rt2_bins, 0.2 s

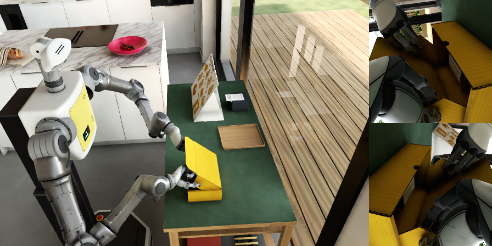R 585 -112 941, 86 0 -50, 4 100 7, 11, tips 16 36 133, 25 63 134, 7 64 134, -11 46 61. L 582 100 947, 88 0 -48, -4 100 -7, 0, tips 17 -43 133, 25 -55 133, 6 -57 133, -11 -46 60. Base. Camera 568 -995 1967, -2 79 -61, 100 -1 -5

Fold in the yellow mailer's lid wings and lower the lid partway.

0 128 128 128 128 128 128 200 128 125 129 128 129 128 128 129 128 128 127 131 128 128 128 128 128 128 255 128 128 128 128 128 128 128 128 128 128 128 128 128 128 128
